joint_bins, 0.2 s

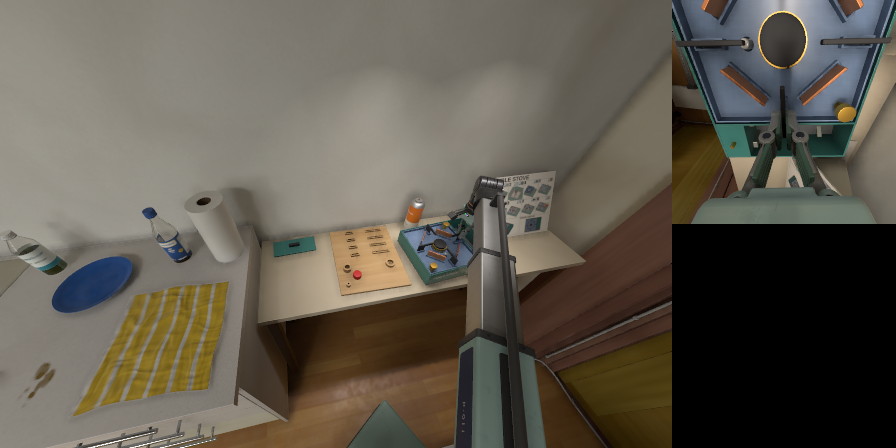R joints -25 94 191 191 0 -95 50, 812 348 120, -1 0 -100, 43 90 0, 4. Torso joints 596. Base. Camera 10 230 789, 48 53 -70, 74 -67 0

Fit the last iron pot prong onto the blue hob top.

128 128 128 128 128 128 129 0 128 128 128 128
